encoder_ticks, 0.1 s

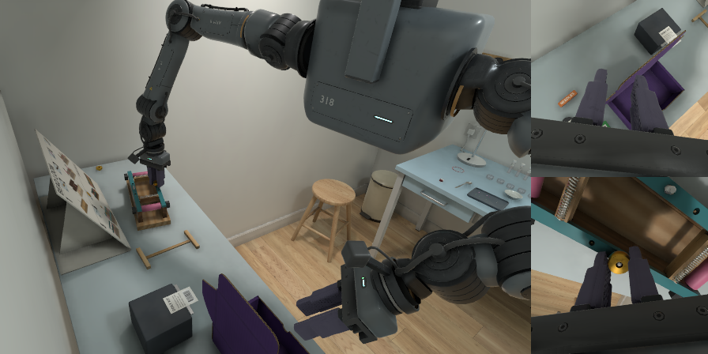R joints -33 96 -36 90 -21 5 -105, 175 -641 88, 0 0 -100, 31 -95 0, 24. L joints 35 62 -41 127 -57 -11 -106, 446 150 349, 35 -61 -71, -86 -50 0, 30. Torso joints 721. Base. Camera 745 262 765, -69 -50 -52, -64 76 10
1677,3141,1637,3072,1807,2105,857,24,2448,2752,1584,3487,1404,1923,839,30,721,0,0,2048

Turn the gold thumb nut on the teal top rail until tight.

1713,3136,1609,3070,1798,2105,1157,0,2448,2751,1584,3487,1404,1923,839,30,721,0,0,2048
